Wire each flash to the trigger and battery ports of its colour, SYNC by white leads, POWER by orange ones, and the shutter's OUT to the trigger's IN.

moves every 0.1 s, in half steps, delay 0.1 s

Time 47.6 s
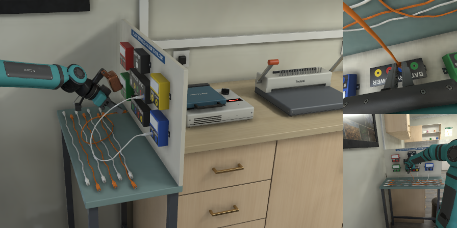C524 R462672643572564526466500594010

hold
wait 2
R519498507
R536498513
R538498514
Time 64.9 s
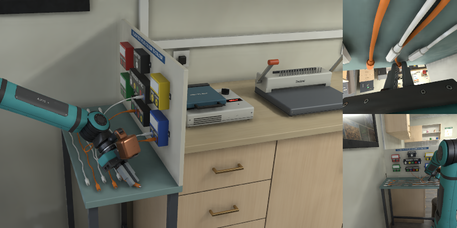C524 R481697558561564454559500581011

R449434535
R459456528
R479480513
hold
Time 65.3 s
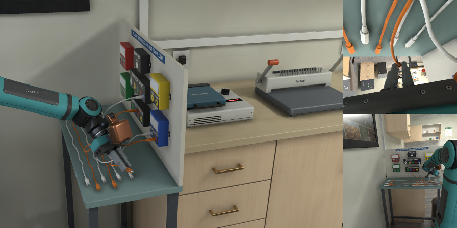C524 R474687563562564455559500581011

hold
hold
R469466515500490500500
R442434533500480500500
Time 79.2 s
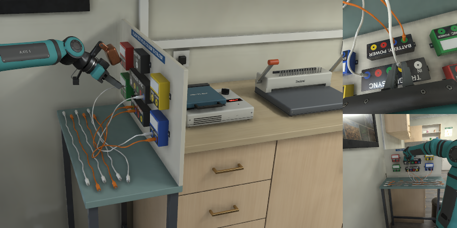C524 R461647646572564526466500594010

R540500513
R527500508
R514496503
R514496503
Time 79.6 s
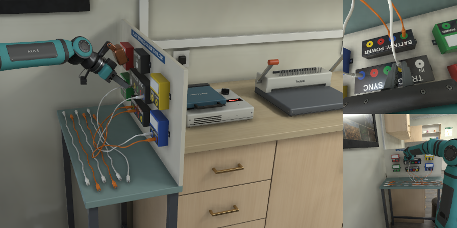C524 R467647649572564526466500594010

R523496508
R530498511
R523498508
hold
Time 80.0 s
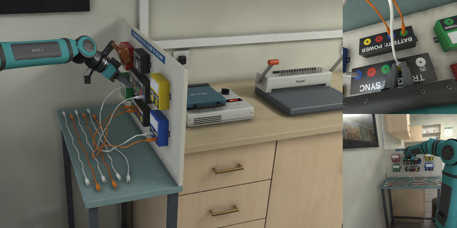C524 R471647650571565526466500594010

R502498501
R494498498
R492498497
hold
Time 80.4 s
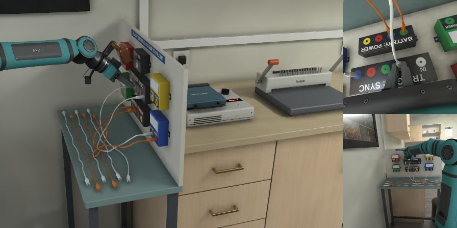C524 R471647650572564526466500594010

hold
R494496498500500500511
hold
hold
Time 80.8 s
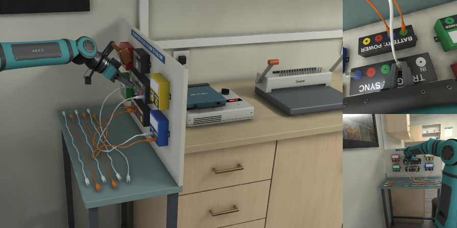C524 R471647650572564526466500594021

R492494497
R474474489
R453452472500502500530
R446450438500512500500
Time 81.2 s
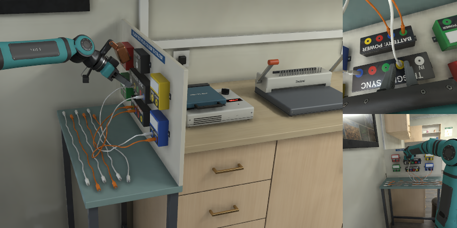C524 R466643648572564526466500594042

R454468409500522500500
R472492389500530500500
R485506381500534500500
R494518377500536502500
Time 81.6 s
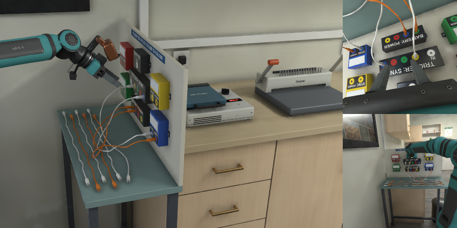C524 R460640629576564514482500598051

R502526376500536502500
R507534378498536500500
R511538380498536500500
R515542384498536500500
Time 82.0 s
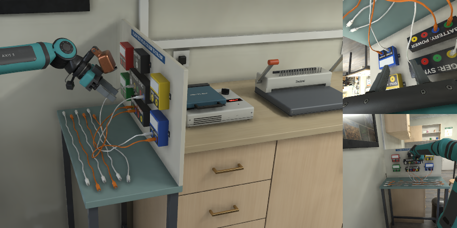C524 R461646606577564496505500600051

R518548387500536500500
R522556391500536500500
R525562394498536500500
R529570401498534500500
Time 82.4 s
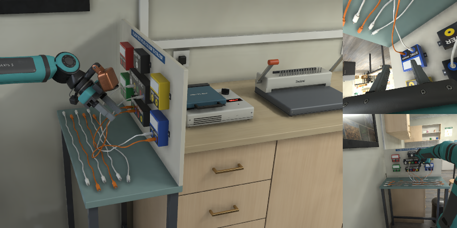C524 R465656586573565479528499596051

R532578410498532501500
R536588422500532500500
R538594433499530498500
R535598451499524498500
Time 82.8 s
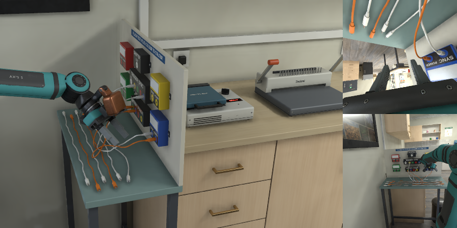C524 R472672571568565465547499589051

R530596466498516501500
R517566481498508501500
hold
hold
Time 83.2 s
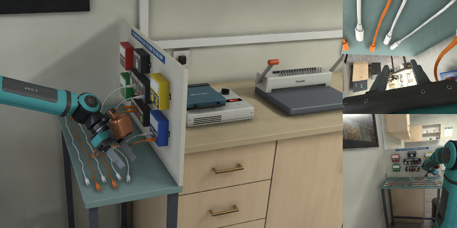C524 R476685566565564459553500585051

hold
hold
R503522498500502500490
R505546497
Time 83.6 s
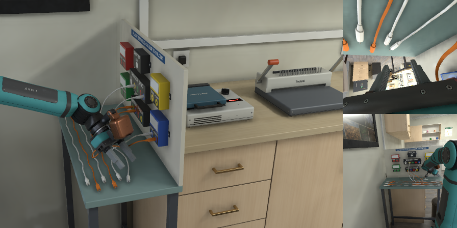C524 R476686566565564459553500585041

R507556496
R503548498
R501538497
R499530498
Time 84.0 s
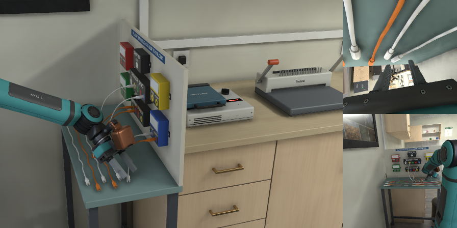C524 R477696566565564459554500584041

hold
R497506499
hold
hold
hold
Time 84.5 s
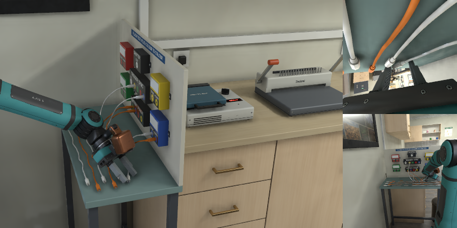C524 R477699566565564459554500584041

R499500498501500502460
hold
hold
R500500500500500500500
hold
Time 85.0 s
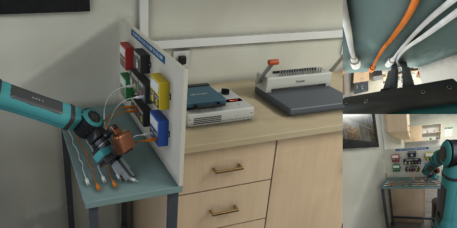C524 R477699566565564459554500584011

hold
hold
hold
R497466502
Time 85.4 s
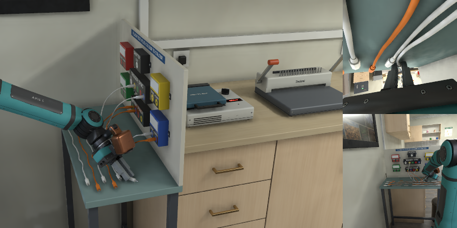C524 R477699566565564459554500584011

R494432502500498500500
R482402502500492500500
R471392499500482500500
R462390500500470500500
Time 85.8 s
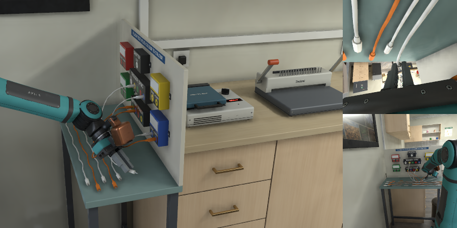C524 R475686566566565461551501586011

R459390500502462499500
R461392506501460497500
R464392513501460497500
R472392524500458500500
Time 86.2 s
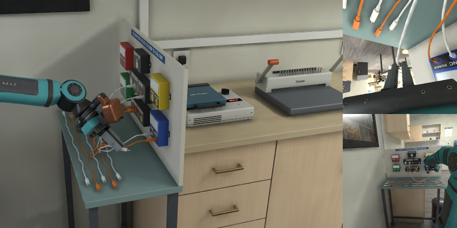C524 R468666567573564478529500596011

R478394535500458500500
R488396545500458500500
R495400553500458500500
R506408562500458500500
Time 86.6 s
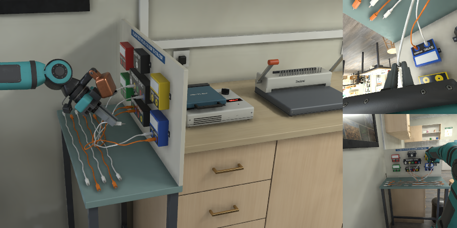C524 R465646574576565498502500600011

R515422568502458498500
R531452569502460498500
R546484561500466500500
R561514548500478500500
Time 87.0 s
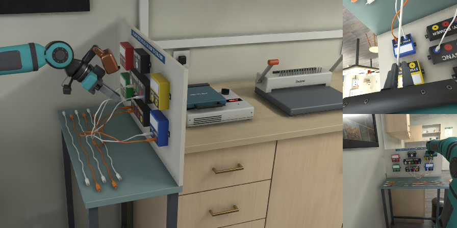C524 R468633587575564518476500597011

R567530535
R549524519
hold
R501500498
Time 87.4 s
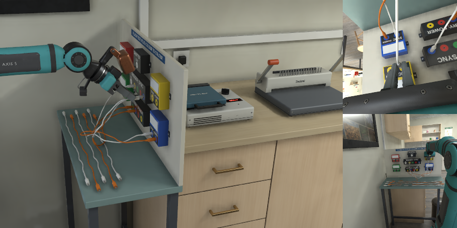C524 R479638593573565523470500595011

hold
hold
hold
hold
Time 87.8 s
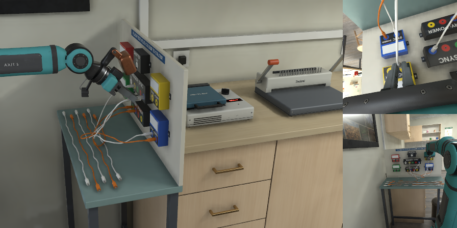C524 R479638593573564523470500595011

R517496505
R534494511500498500500
R538498512
R525498508
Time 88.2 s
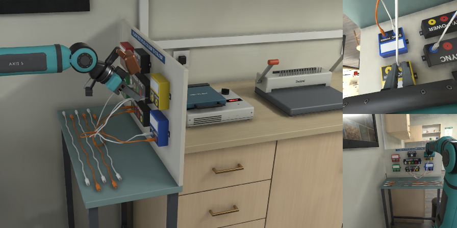C524 R484638595573565523469500595011

R513496504
R513496504
R522498509
R528498511
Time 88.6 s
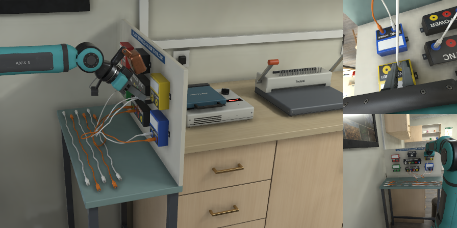C524 R487638596573565524469500595011

R524498510
R515498505
R504498501
R494498498
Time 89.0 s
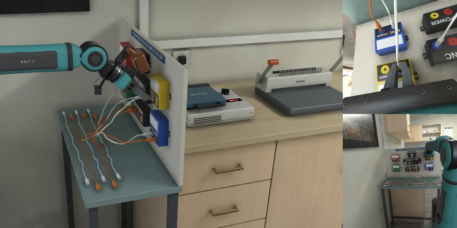C524 R489638596572566523469500595011

hold
hold
hold
R496498499500500500510
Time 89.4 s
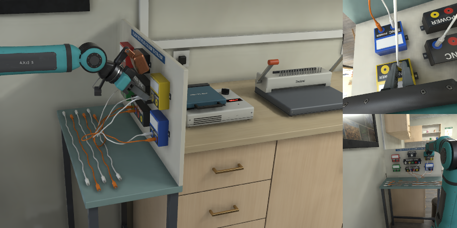C524 R489638596573564524469500595010

R498498499
hold
R494492498
R471472491
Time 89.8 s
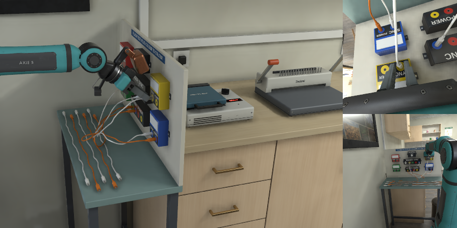C524 R489638597573564524469500595020

R443450488500496500500
R415452504500484500500
R401474526500470500500
R397496548500462500500
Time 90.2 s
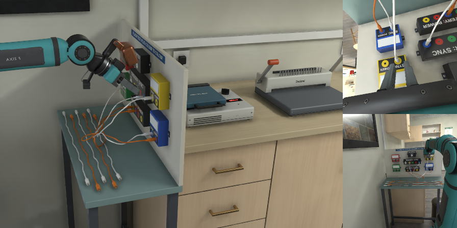C524 R475631597571564530461500592020

R399508559502458501500
R400516568502456501500
R405520574502456501500
R410524581500454500500
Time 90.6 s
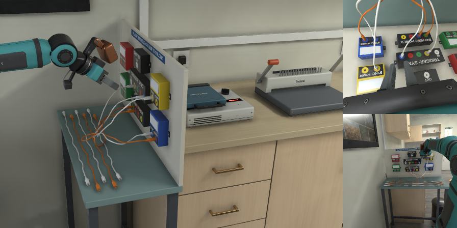C524 R457633610560564548437500578020

R415528583499454502500
R419534586500454503500
R423538590501456501500
R428542593501456502500
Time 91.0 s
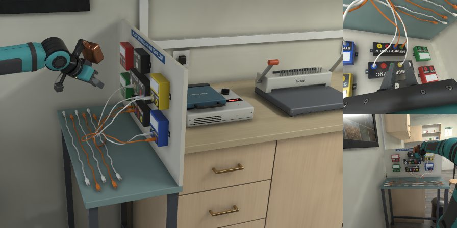C524 R441640626544565563418501557020

R434544594501456502500
R438550595501454502500
R443554596501454502500
R446558596500454500500
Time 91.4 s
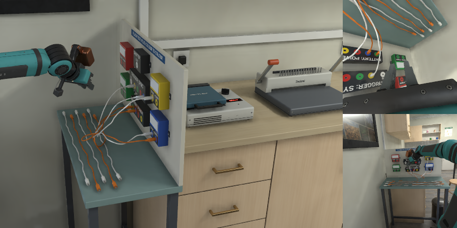C524 R429649644524565572405500531020

R452560596501456502500
R457566593502456501500
R463570590502454502500
R467576586502454500500
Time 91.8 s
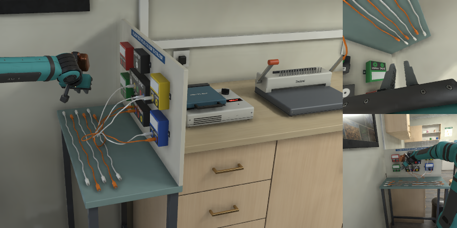C524 R421661661503564576400500503020

R473578583500456500500
R478584579500456502500
R486588573500456502500
R500590565500462502500
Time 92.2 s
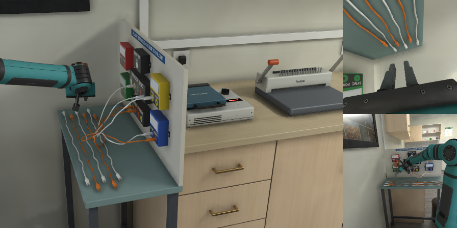C524 R417676677481565574403500475020

R512584555500472500500
R512556533
R505524515502494501500
R498500499
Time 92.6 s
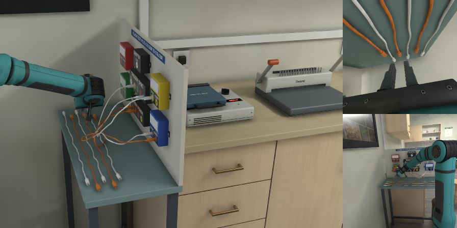C524 R419688684471564571407500463020

hold
hold
R518504509
R534510518
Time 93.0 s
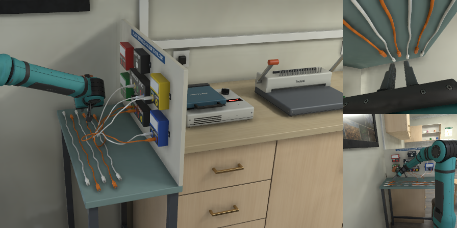C524 R419688685471564571407500462020

R546514525
R543512522
R529508514
hold
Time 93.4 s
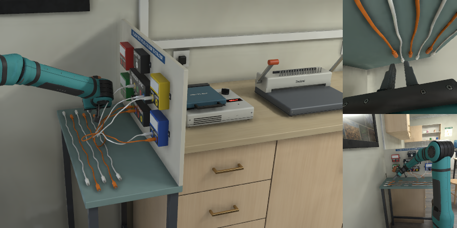C524 R427691689471564571407500462020

hold
hold
hold
R498514504
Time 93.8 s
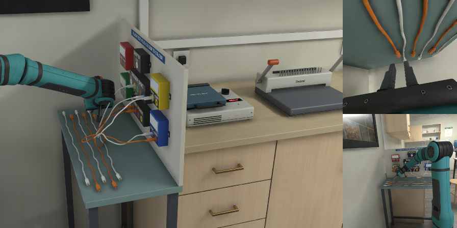C524 R428691689471564571407500462020

R497530507
R501532509
R506522507
R509516504
